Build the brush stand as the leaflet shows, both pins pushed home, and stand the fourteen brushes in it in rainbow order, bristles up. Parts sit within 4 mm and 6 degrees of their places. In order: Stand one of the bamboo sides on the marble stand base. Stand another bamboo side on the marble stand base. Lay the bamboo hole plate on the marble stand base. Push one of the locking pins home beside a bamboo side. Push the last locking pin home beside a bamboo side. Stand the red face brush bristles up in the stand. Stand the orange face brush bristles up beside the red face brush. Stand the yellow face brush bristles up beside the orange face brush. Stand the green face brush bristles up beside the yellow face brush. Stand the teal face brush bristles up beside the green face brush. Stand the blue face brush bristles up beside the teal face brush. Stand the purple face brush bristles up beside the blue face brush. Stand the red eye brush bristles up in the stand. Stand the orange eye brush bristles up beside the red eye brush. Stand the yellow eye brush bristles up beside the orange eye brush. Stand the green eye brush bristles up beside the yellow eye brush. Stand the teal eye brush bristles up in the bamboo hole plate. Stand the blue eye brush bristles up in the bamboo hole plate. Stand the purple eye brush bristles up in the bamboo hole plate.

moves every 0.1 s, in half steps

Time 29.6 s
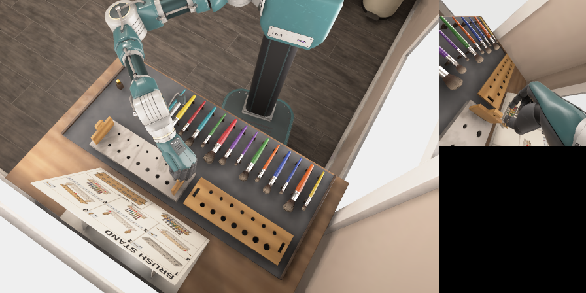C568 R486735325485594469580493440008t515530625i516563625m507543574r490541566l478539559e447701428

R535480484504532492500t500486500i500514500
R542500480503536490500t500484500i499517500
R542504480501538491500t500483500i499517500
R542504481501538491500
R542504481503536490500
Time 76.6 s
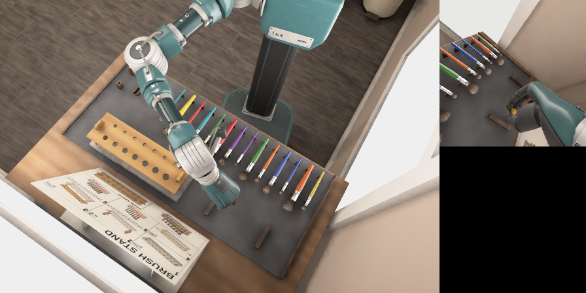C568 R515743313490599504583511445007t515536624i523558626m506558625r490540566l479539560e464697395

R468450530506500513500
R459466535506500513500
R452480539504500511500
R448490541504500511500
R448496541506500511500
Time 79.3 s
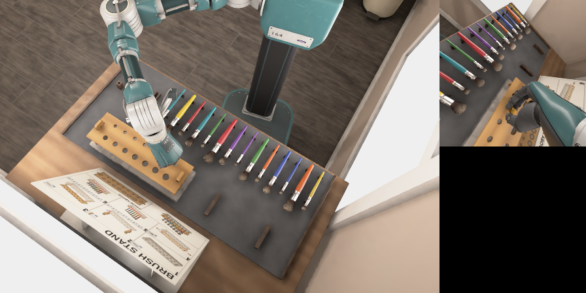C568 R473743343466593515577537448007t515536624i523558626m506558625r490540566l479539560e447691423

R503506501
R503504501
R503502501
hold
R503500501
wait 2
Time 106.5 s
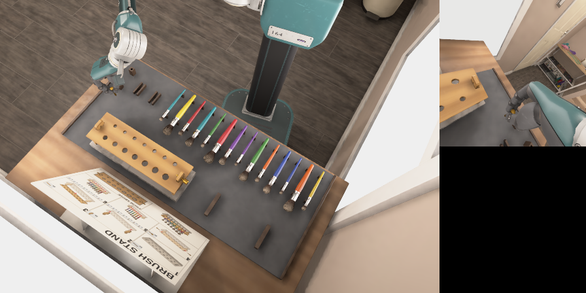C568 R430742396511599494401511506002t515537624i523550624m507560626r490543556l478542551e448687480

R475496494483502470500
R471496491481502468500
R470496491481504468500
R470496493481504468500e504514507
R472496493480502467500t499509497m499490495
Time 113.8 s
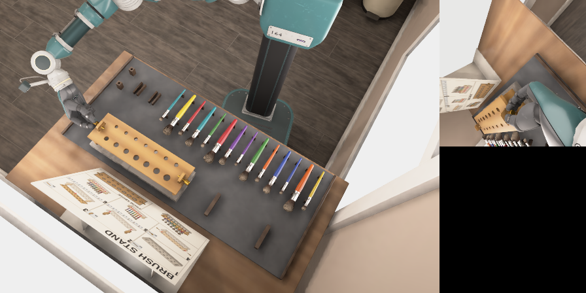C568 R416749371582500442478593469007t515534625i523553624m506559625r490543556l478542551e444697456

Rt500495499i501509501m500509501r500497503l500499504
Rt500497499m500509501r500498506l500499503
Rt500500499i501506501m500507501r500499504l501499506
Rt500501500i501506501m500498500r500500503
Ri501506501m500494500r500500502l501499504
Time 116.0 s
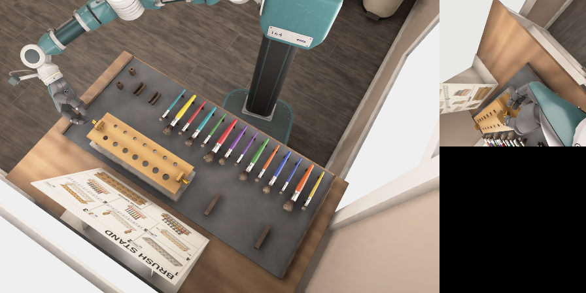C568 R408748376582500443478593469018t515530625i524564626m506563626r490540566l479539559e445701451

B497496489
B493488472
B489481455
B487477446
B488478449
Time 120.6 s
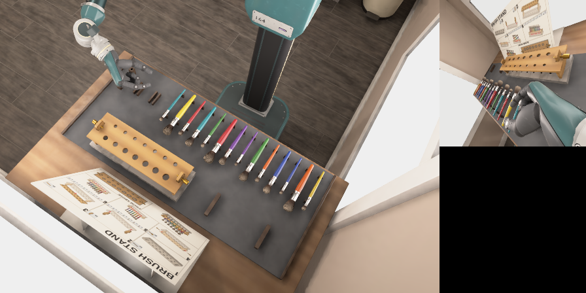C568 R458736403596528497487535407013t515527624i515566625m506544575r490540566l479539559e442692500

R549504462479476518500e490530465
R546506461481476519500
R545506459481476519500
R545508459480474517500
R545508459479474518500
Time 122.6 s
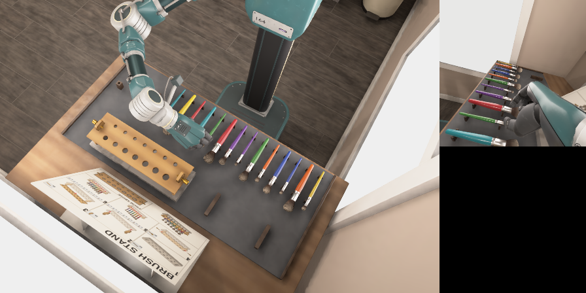C568 R503747360538590521572485432013t515527624i515566625m506544575r490540566l479539559e447717442

R542508467480478517500
R538514475484482514500
R530526490489488510500e512504479
R522532501494494506500e506506494
R513524506
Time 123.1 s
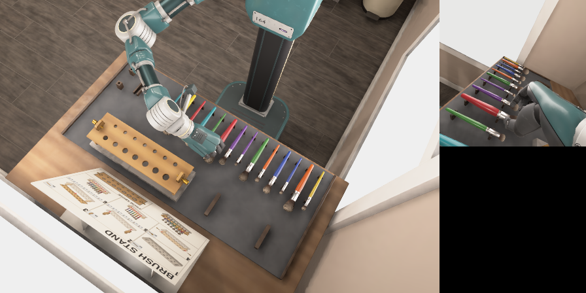C568 R511754354525596515583487446013t515527624i515566625m506544575r490540566l479539559e451718434

R508516506
R505506503500500500500
hold
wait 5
R500502500
hold
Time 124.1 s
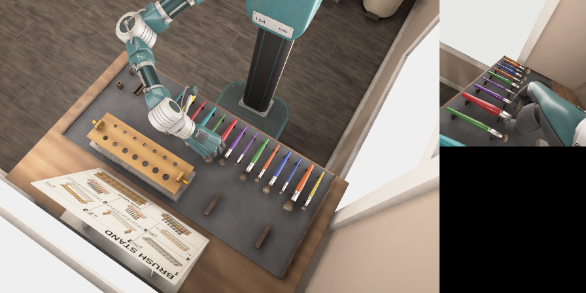C568 R512755355525596514583486446013t515527624i515566625m506544575r490540566l479539559e451719434

hold
hold
R512508511499500498500
R520518523
R522528528
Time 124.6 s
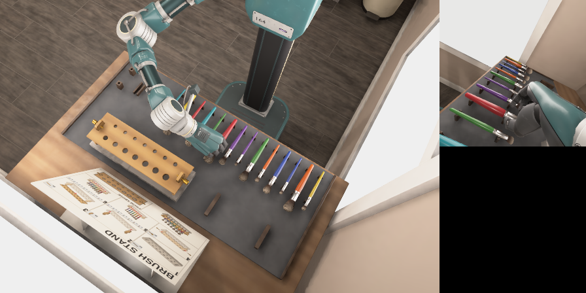C568 R514758358526596514583486446013t515527624i515566625m506544575r490540566l479539559e451721436

R521530525
R513528514502500499500
R506518504
R503510501
hold
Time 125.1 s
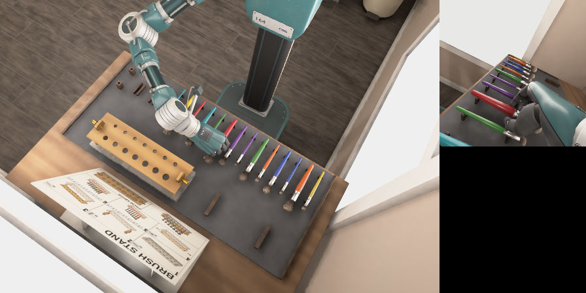C568 R516764360526595515583486445013t515527624i515566625m506544575r490540566l479539559e451723439

hold
Rt500503500i500497500
Rt500505500i500495500
Ri500495500
Rt500504500i501494500
Rt500504500i500499500
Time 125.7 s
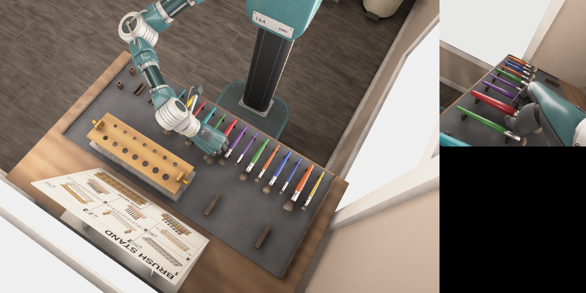C568 R516764360526595515583486445007t515531624i515562626m506544575r490540566l479539559e451723439

Rt500503499i501496499m500500499
Rt500507498i501491497m500500497r500501498l500500498
Rt501509497i502489496r500500497
Rm500500497r500500497l501500497
Rt500511497i501490497m500500497r500500497
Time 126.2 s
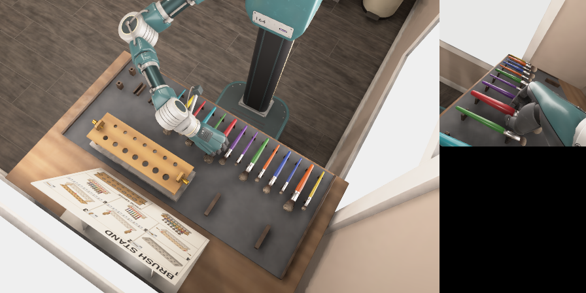C568 R516764360526595515583486445005t516532624i516560625m506544572r490540564l479539558e451723439

Rm500500497r500500497l501501497
Rm500500497r500500497
hold
R504496499t501510497m500500497r500501497l500500498
R503480501
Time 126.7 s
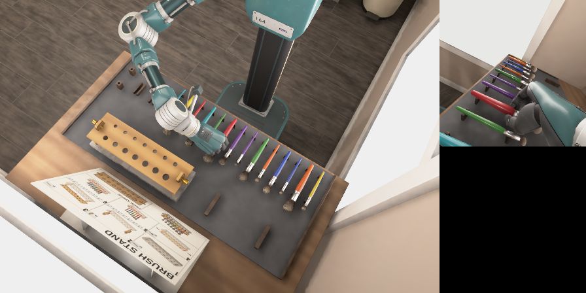C568 R516764360526595515583486445005t515532624i515560625m507544568r490540560l479540554e451723439

R501462502496500501500m500500497l500500498
R496448499487498504500m500500497r499501498l500501499
R489442498480496509500
R484448495473496513500
R482460496467494515500m500501499r500502499l500501499e480476522
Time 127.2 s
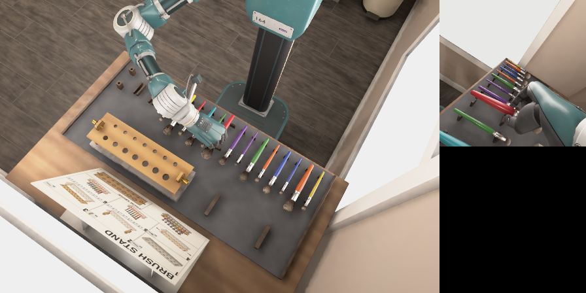C568 R513751359520598502585483450005t515532624i515560625m507544563r490542557l479541552e448718440

R480466496465494516500
R480466496465496516500
R482468496465496516500
R481468494466494518500
R479468494468494517500
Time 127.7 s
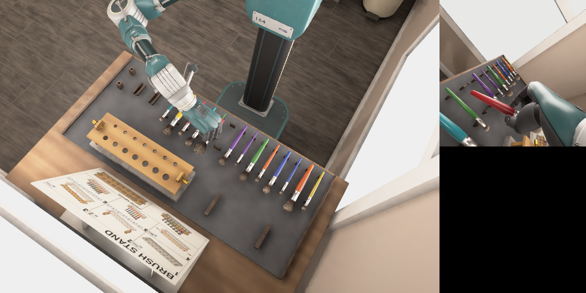C568 R507742356506595471590482460006t515532624i515560625m507545563r490543556l478542551e444714448

R479468494467494515500
R480470496465496516500
R482470496465496516500
R482468496465494516500
R479470494465494516500
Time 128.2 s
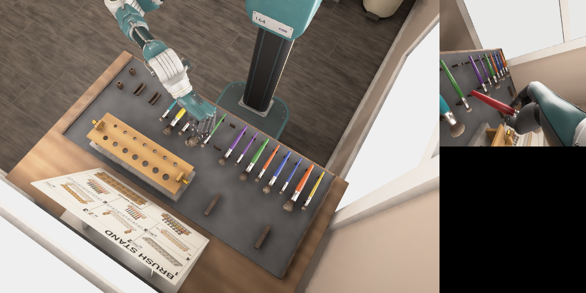C568 R500733354495582442594485470006t515532624i515560625m507545563r490543556l478542551e441712456

R479470494465494516500
R479472494467494515500
R479472494465496516500
R480472492465496516500
R476474485465494516500
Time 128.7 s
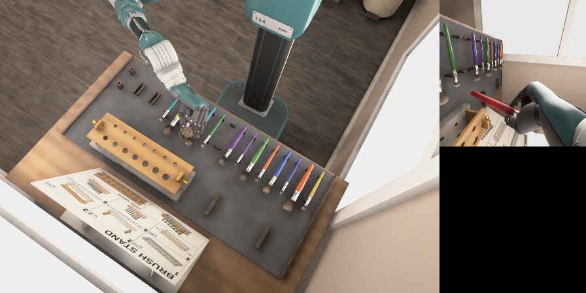C568 R494725351488560421597490477006t515532624i515560625m507545563r490543556l478542551e440712464

R470478472467494515500e500498513
R460486450469494515500e502504493
R454494431471496514500
R455502431477496512500
R463502441484498508500
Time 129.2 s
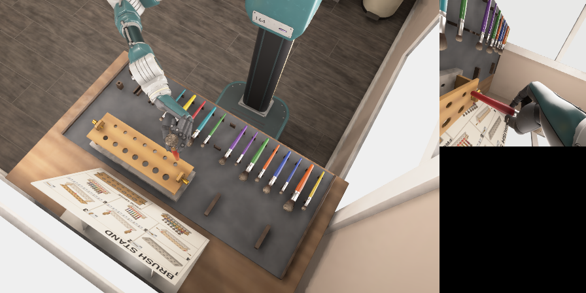C568 R482721338485534407599497484006t515532624i515560625m507545563r490543556l478542551e442715461

R475502458489498506500
R483502470493498504500
R492500482494500502500
R496498489
hold
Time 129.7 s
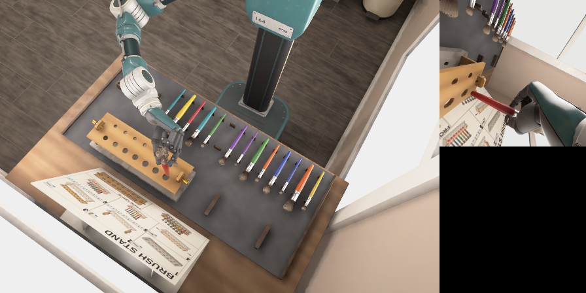C568 R476722328485526404599500485006t515532624i515560625m507545563r490543556l478542551e444719455

R502498499
hold
Rt502510497
hold
hold
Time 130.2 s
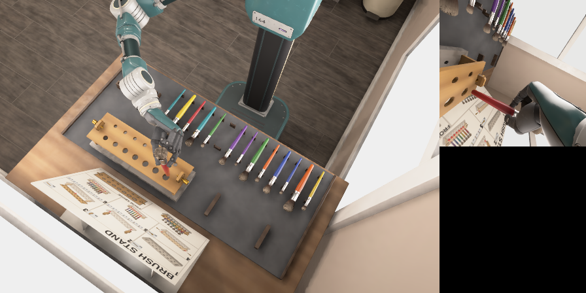C568 R476721328485526404599500485006t516532624i515560625m507545563r490543556l478542551e444719455

R499504498501500502500
R497512497
R499514498499500503500
R503512501
R503510501
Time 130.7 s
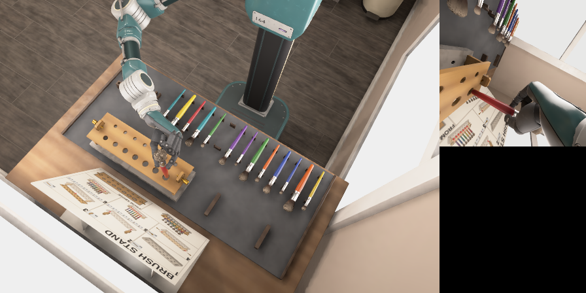C568 R475725328485525404599501485006t516532624i515560625m507545563r490543556l478542551e445720455

R503510501
hold
hold
hold
hold
R504510501502500506500
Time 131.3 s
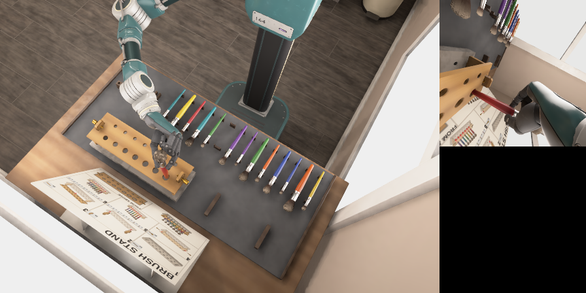C568 R475726328485525404599501485006t516532624i515560625m507545563r490543556l478542551e445721455

R504522501503500508500
R502532499502500506500
R500540500
R503540501e508516504
R503534501
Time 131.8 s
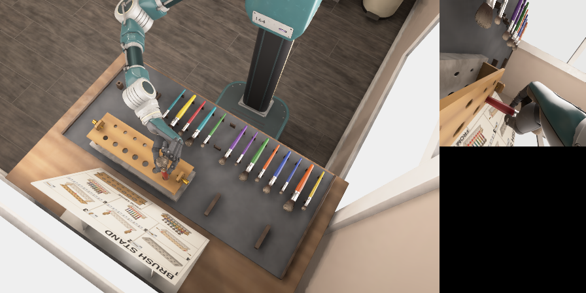C568 R475736328484526405599505485006t516532624i515560625m507545563r490543556l478542551e447724456

R503524501
R503518501
R502514499
R503514501
hold
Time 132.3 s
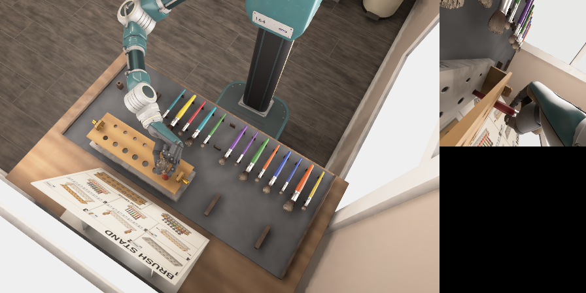C568 R475741328484526405599505485006t516532624i515560625m507545563r490543556l478542551e448727456

R503500501
hold
hold
R504504499
R504510499t500508498i501492498
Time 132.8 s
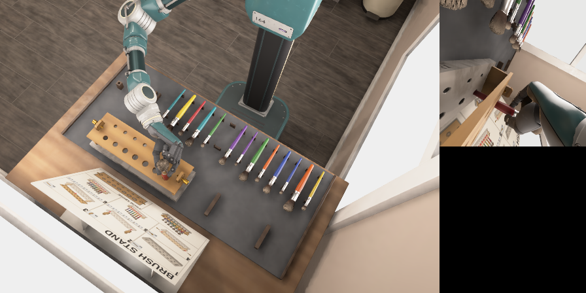C568 R475741328484526405599505485006t516532624i515560625m507545563r490543556l478542551e449727456

R504510501t500503499i500497499
R504506501t500499500i500501500
Rt500499500i500501500
R503502501t500498500i500502500
R503500501t500498500i500502500
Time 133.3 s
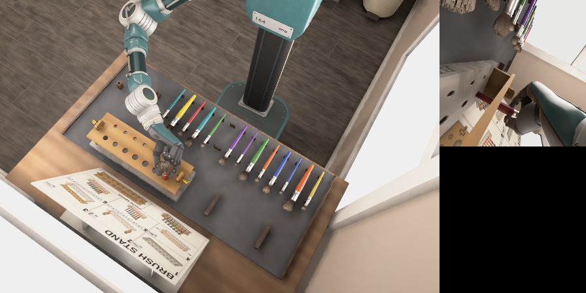C568 R475743328484526405599505485009t516530624i515563626m507545563r490543556l478542551e449728456

Rt500496500i499503500
Rt500498500i500503500m500500502r500499502l500499501
Rm500500504r500498506l501498505
R505498509t499500500m500499505r500499504l500499504
R506496519m500499507r500497504l500499503
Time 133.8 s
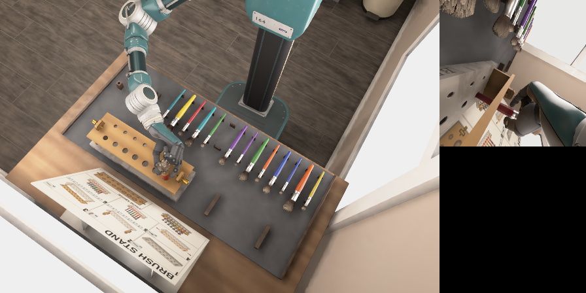C568 R475743328484526405599505485013t516527624i515566626m507545567r490542560l479540555e449728457

R507490533r500498504l500500502
R511482545m499501503
R535480547508502497500m499500502l500500502
R562480540518504492500m500500502r500500502
R586482528527504487500m500500502l500500502
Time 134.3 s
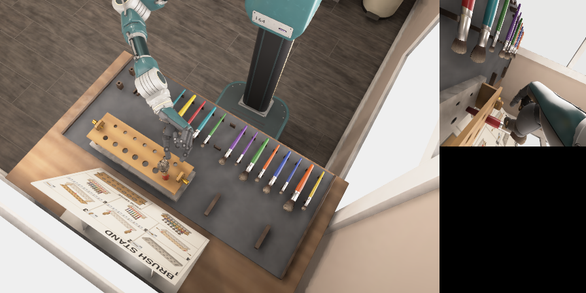C568 R484739339484535408599503483013t515527624i516566626m506544573r490539565l478540558e445722464

R594488517531506485500m500500502r500501501
R596492508533508485500r500501501l501500501
R589492502532508483500
R585494495532508483500
R582500487533506485500l500499501
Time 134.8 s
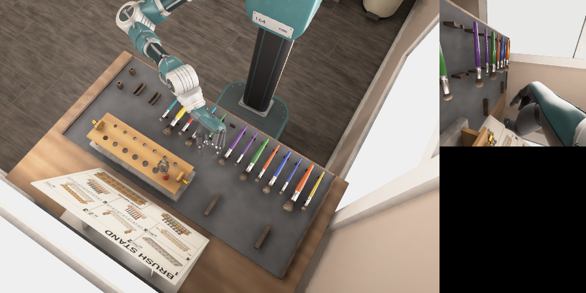C568 R509738340486562423597494477013t515527624i516566626m506544574r490540566l479540559e448724450

R577504478533506485500
R573506473532506483500
R570508470532506483500
R569508468531506485500
R569508466531506485500
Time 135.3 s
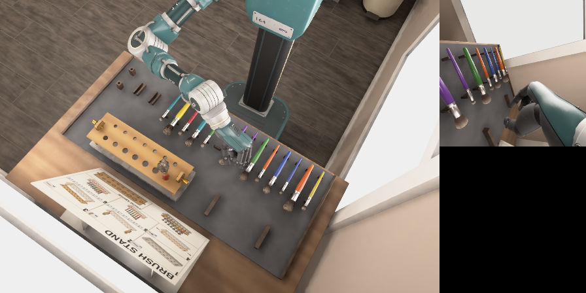C568 R528741333493584446594488469013t515527624i516566626m506544574r490540566l479539560e459726427

R568510464530506483500
R568510464530506483500
R569510466533506485500
R569510466533506485500
R569512466530506483500
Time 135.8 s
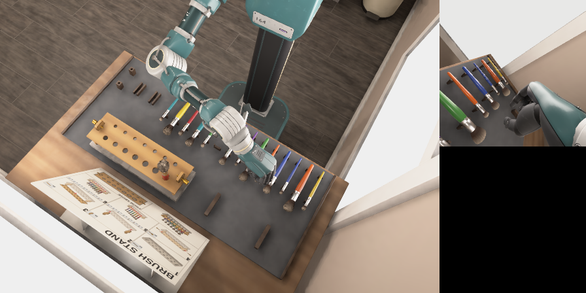C568 R546745324505596474590485459013t515527624i516566626m506544574r490540566l479539560e475724409

R568512464530506483500
R566512465531506485500
R569512466531506485500e566472450
R569512466530506483500e560458452
R563512468528506484500e557452455
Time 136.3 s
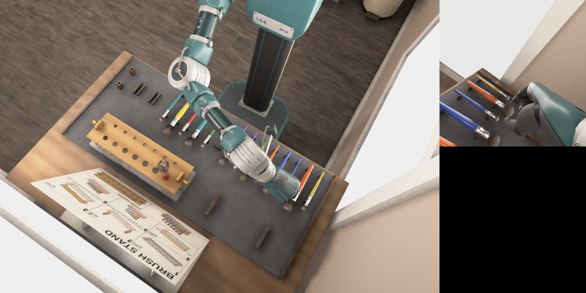C568 R565749316519598503585485450013t515527624i516566626m506544574r490540566l479539560e492718395

R556514473525504487500e559454461
R545522485518504492500e546470474
R533532497511502494500e528488490
R519530506505502496500e511498496
R509520508e502500499
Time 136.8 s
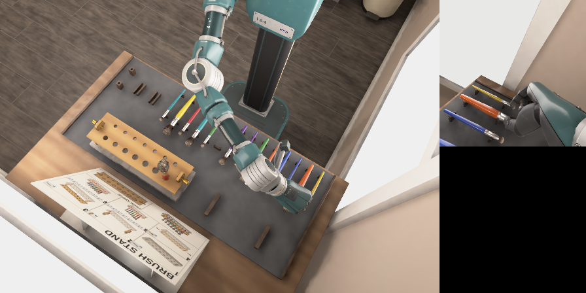C568 R574755314525596515583487446013t515527624i516566626m506544574r490540566l479539560e502711389

R502510506
R499504504
hold
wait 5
R499500503
hold
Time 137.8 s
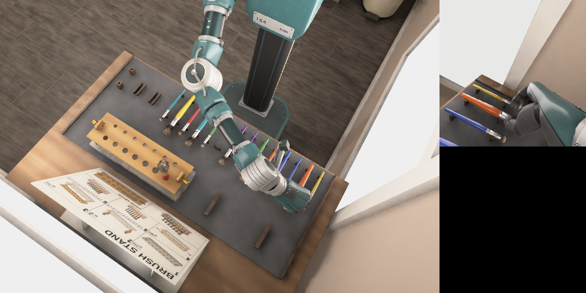C568 R574756314525596514583486446013t515527624i516566626m506544574r490540566l479539560e502712390

hold
R501498504
hold
R506504511e496502501
R514514523e486500503
R518524530501500497500e482498504
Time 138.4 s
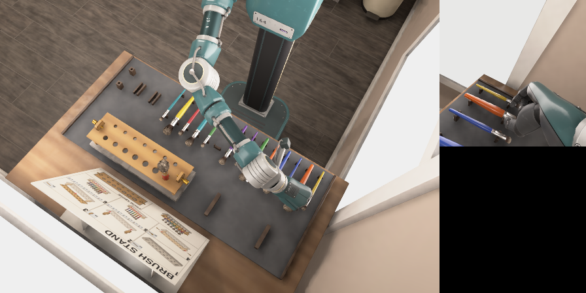C568 R575758316525596514583486446013t515527624i516566626m506544574r490540566l479539560e500712390

R518528530e487500504
R513526521e493504504
R508520510
R501512504
hold
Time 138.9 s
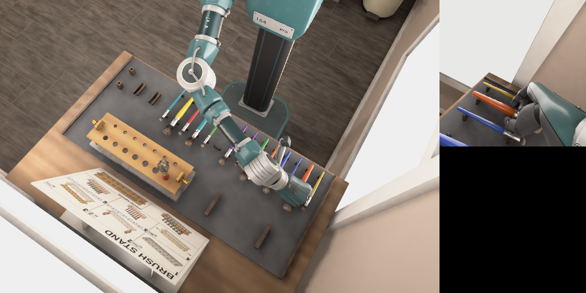C568 R578764320526595515583486446013t515527624i516566626m506544574r490540566l479539560e498713391

hold
Rt500504500i500495500
Rt500505500i500494500
Rt500505500i500494500
Rt500504500i500494500
Rt500501499i500497499
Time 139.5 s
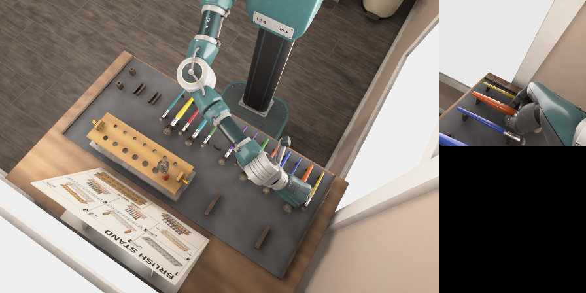C568 R578764320526595515583486446006t515531625i515561626m506544574r490540566l479539560e498713391

Rt500505498i501493497m500500498r500500498l500501499
Rt501509497i502490496m500500497r500500497l501500497
Ri502491497m500500497r500500497l501501497
Ri501492498m500500497r500500497
Rm500500497r500500497l501500498
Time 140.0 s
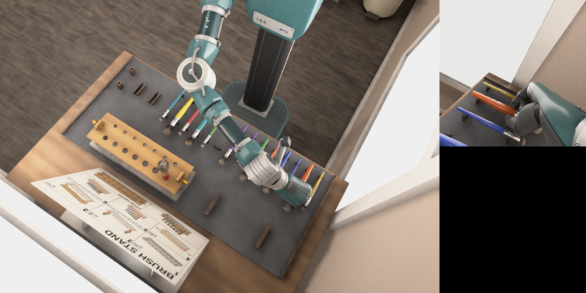C568 R578764320526595515583486446005t515532624i516560625m506544572r490540563l479540557e498713391

Rm500500497r500500497l500500498
Rm500500497r500500497l500500498
hold
R501494502m500500497r500501497l500501498
R501478502
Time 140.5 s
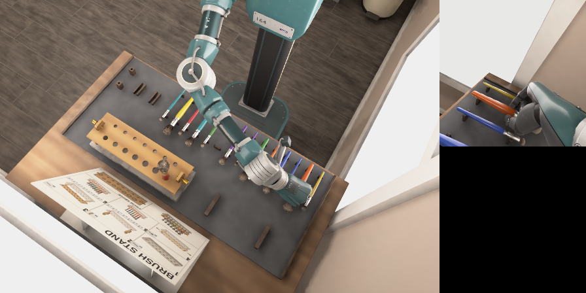C568 R578763320526595515583486446005t515532624i516560625m506544566r490541558l479540553e498713391

R493460504496500501500m500500497l500501498
R471448514489498504500m500500497r499501498l500501498
R449446524479498507500
R431454532472496512500e407466531
R419464536468494513500m500501499r500502499e404468541
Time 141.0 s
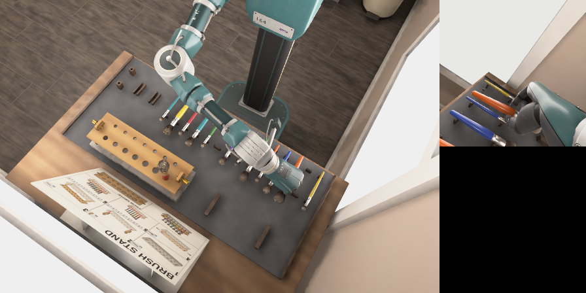C568 R565750324520598499585482450005t515532624i516560625m507544563r490542556l478542551e483706395

R415468537468494513500e407474550
R416470539468496513500
R418470538467496513500
R417472536467494513500
R417472535468494513500
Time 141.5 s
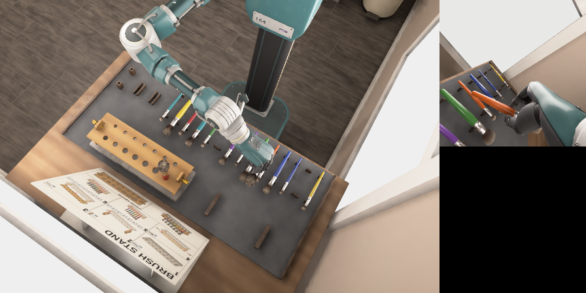C568 R541742333509595469589479460006t515532624i516560625m507545562r490543555l478542551e459700411

R417472535468494513500e437486576
R417472536468494513500e441482581
R417472536467496513500
R419472536467496513500
R419472536469494515500
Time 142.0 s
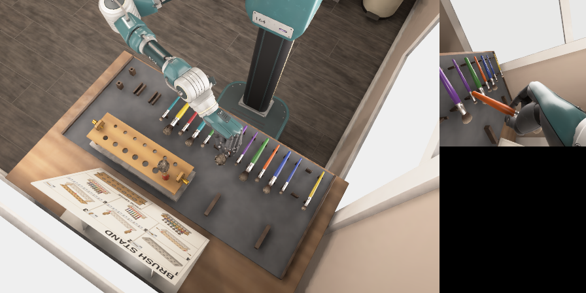C568 R518734342500581441593479471006t515532624i516560625m507545562r490543555l478542551e443697435

R419474534469494515500
R419474534468494513500
R419474534467494513500
R419474534467494513500
R419474534467494513500
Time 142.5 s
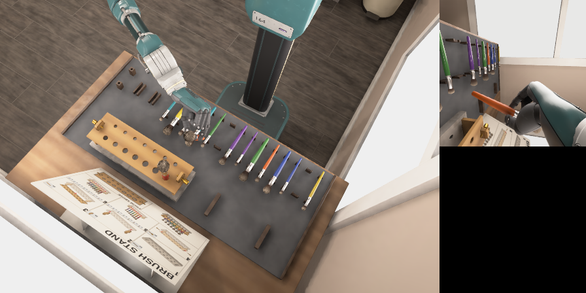C568 R494726350495559419597484482006t515532624i516560625m507545562r490543555l478542551e436695461

R419474528467494513500
R419478510467494513500
R422484486467494513500
R431494458470494510500
R443500439473496509500
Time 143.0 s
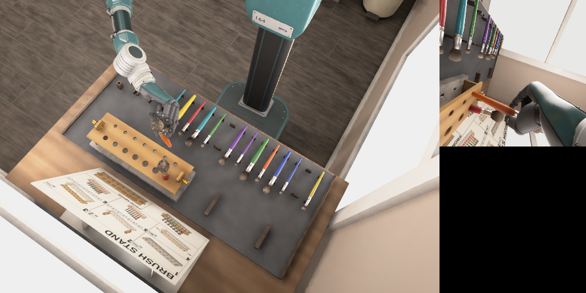C568 R472721347494533406599490490006t515532624i516560625m507545562r490543555l478542551e438704474

R458502438480498509500e511542456
R470502449485498507500
R479498463489500506500
R485500475
R491500486
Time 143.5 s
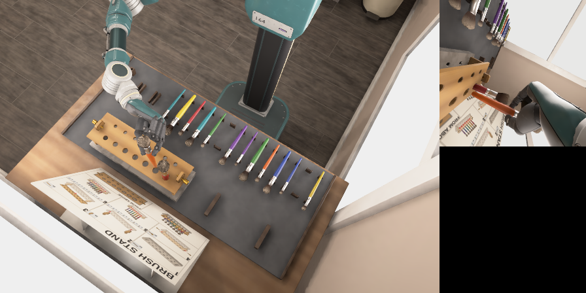C568 R465722336493523403599494492006t515532624i516560625m507545562r490543555l478542551e441713464

R497500491498500501500
R501498496
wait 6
R504498501
hold
hold
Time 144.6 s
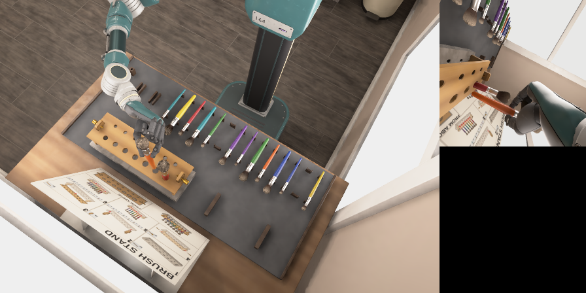C568 R464722334493522403599494492006t515532624i516560625m507545562r490543555l478542551e441713463

R508508497
R509514495501500502500
R508516497
R506512500
R504512501
